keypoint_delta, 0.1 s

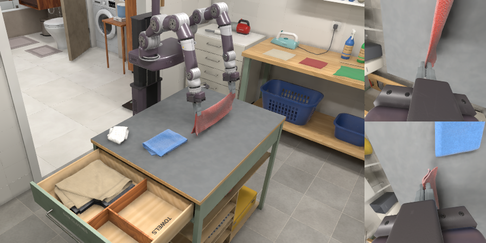R 125 904 1559, 17 96 -20, -77 26 59, 5. L 355 902 1844, 18 96 -21, -76 27 59, 5. Base. Camera 1911, 2 52 85, 100 -4 0

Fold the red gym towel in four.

R500500500504499496497502501 L500500500497502503504499498
